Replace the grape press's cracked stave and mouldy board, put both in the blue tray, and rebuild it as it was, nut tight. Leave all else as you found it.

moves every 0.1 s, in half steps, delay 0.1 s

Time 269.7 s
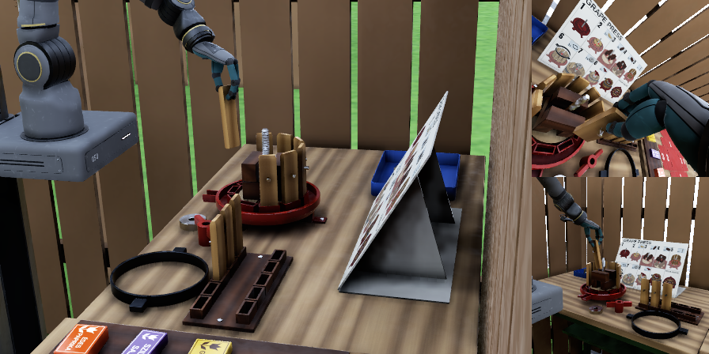C521 R476601647508598483574483435008t513529605i521548606m506550605e384521667

R527580572492518495500
R523606544492520495500e625536475
R516612525492518495500
R509594511494516496500
R504568504496510496500
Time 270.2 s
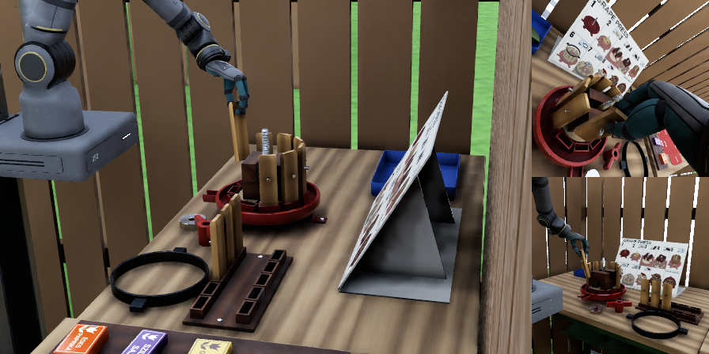C521 R480620660508597475564476427008t513529605i521548606m506550605e408528663

R502538500498506498500
hold
hold
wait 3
R500502498
hold
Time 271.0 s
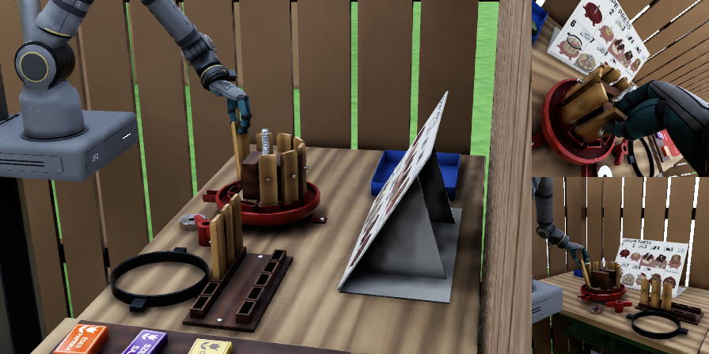C521 R481626660508596473561474425008t513529605i521548606m506550605e412531663

hold
R500504496500510496500
R500508496500518494500
R500510498
R500510502500508498500
R501508508
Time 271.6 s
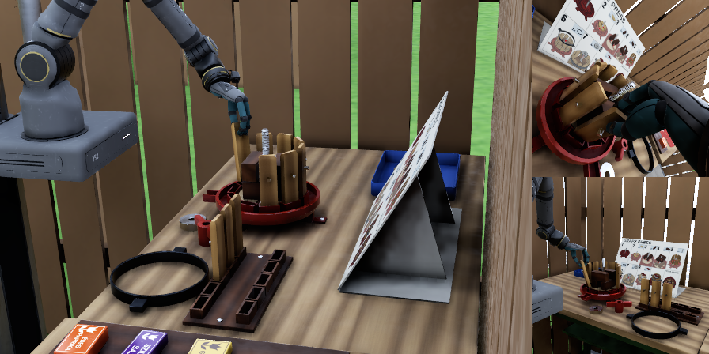C521 R481627659508596473554473421008t513529605i521548606m506550605e414532664

R501508510502502500500
R504506502510500501500
R507506487518500505500
R510508467529500508500
R511512459533500510500
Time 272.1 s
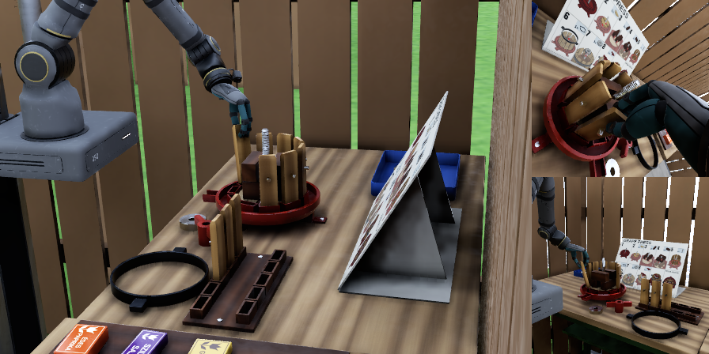C521 R482628659506598482554481418008t513529605i521548606m506550605e413532662

R508510467527500508500
Rt501510497
hold
R500502498
hold
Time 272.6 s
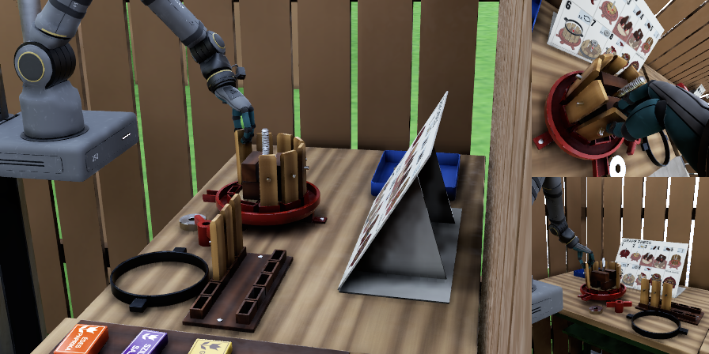C521 R483629655502600493555493417008t512529605i521548606m506550605e411531658

hold
R501510490506500502500
R505516482512500503500
R505518482512500503500
R503516490
hold
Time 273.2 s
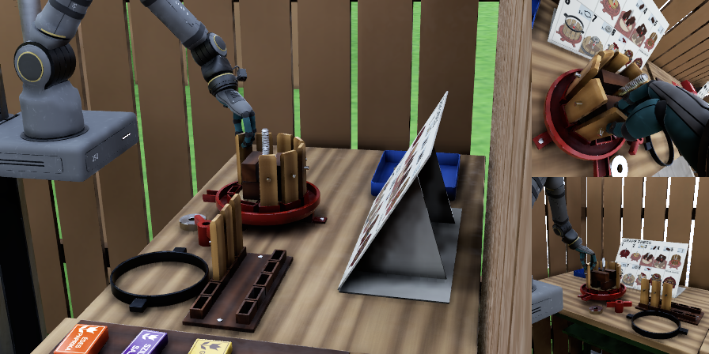C521 R483632653501600499555499416008t512529605i521548606m506550605e412531656

hold
hold
Rt501507498i499495498m500497498
Rt500502500i500498500m500499500
Rt500499500i500501500m500501500
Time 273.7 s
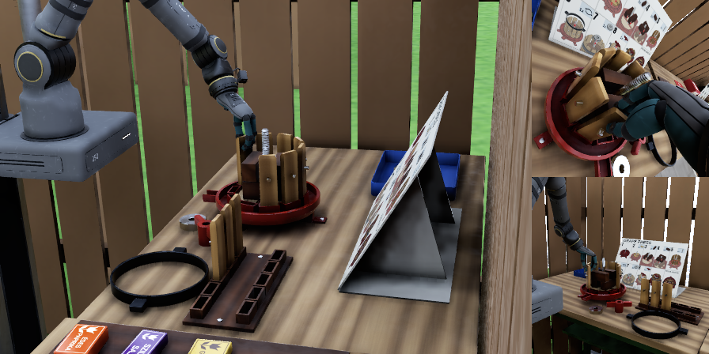C521 R483632653501600499555499416009t512528605i521548606m506550605e412532656

Rt500499500i500502500m500501500
Rt500499500i500502500m500502500
Rt500498500i500503500m500503500
Rt500495500i499507500m500506500
Rt501492499i499510499m500509500
Ri499508499m500506500
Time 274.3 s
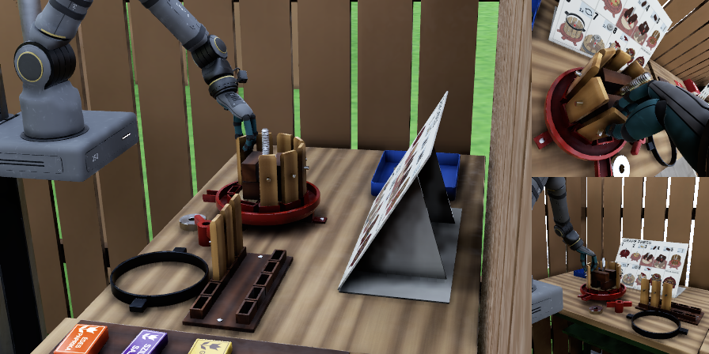C521 R483632653501600499555499416018t512524605i521554606m506555605e412532656

hold
Rt500499500i500501500
hold
hold
hold
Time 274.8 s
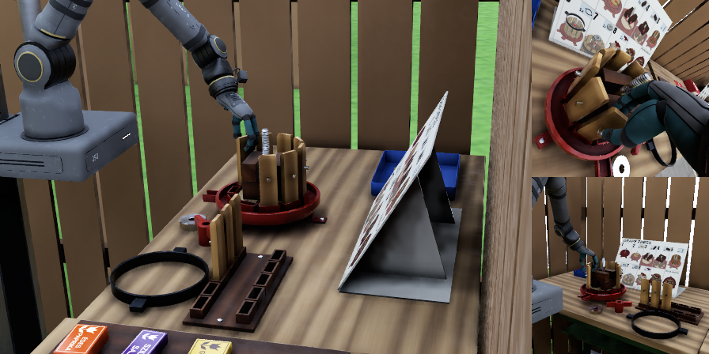C521 R483632653501600499555499416028t513519605i520560605m506560606e412532656

hold
hold
R500500500
R500480500
R498454498
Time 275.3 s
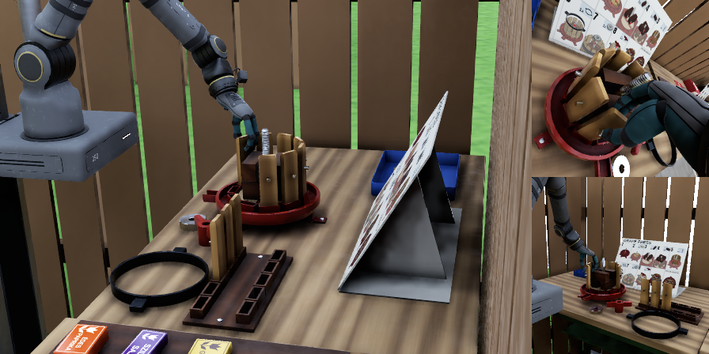C521 R483632653501600499555499416028t513519605i520560605m506560606e412531656

R496424494
R493408484
R485400465502498502500
R476404440502496504500
R466420416502494504500
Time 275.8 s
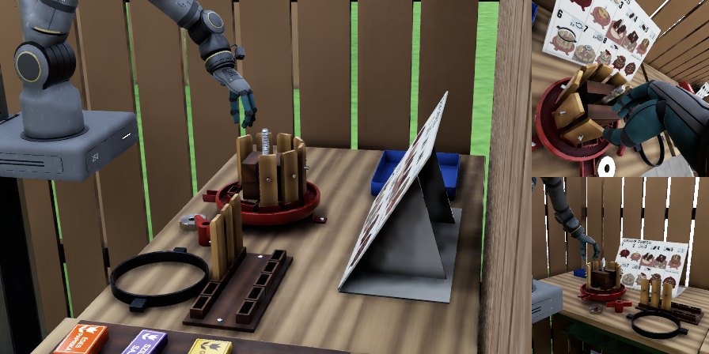C521 R481614649500600500555500417028t513519605i520560605m506560606e397524660

R463438398502490504500
R462458386502488504500
R463476378502486504500
R467494376500486504500
R471506374500484504500
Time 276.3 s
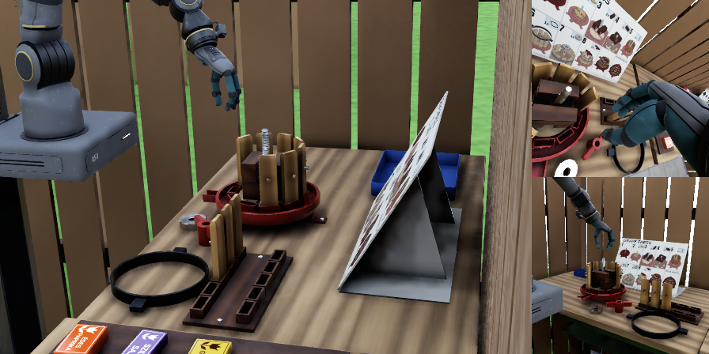C521 R473602626498600502562503421028t513519605i520560605m506560606e387521661

R477520373500480504500
R483530373500478504500
R489540374500476502500e520520420
R493548378500474502500
R500556382500472500500
